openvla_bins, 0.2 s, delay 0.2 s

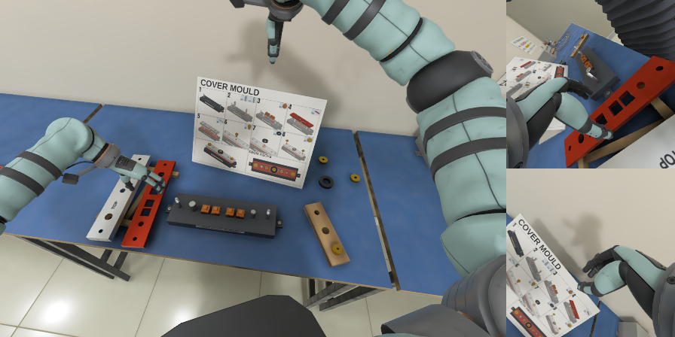R 46 -260 480, -3 60 80, 12 -79 60, 18, tips 12 24 105, 20 55 106, 5 55 106. L -301 57 595, -1 63 77, -100 -4 3, 71, tips 13 3 105, 20 -81 105, 5 -81 105. Base. Head -16 45. Camera 580, 3 -63 -78

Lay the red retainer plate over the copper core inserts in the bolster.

128 128 128 128 128 128 59 128 128 128 128 128 128 128 128 128 128 137 139 129 128 128 226 128 128 128 128 128 128 128 128 128 128 128 128 128 128
